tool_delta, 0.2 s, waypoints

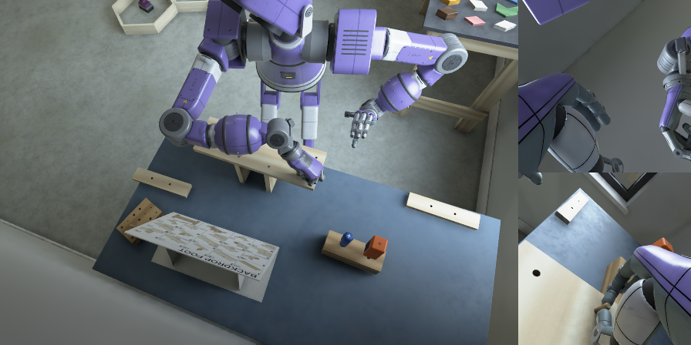R 83 1009 425, -3 99 -16, 89 -5 -45, 0, tips 18 35 106, 19 55 107, 6 45 63, -11 43 55. L 233 960 542, -35 2 -94, 15 99 -4, 45, tips 15 -17 124, 21 -76 125, 4 -77 125, -13 -76 122. Base. Camera 1194, -7 91 41, 100 8 0

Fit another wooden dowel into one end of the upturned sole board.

R500500498500500500503t500497501i500501500m500500501r500500500 L500500500500500500501t500500500r500500500
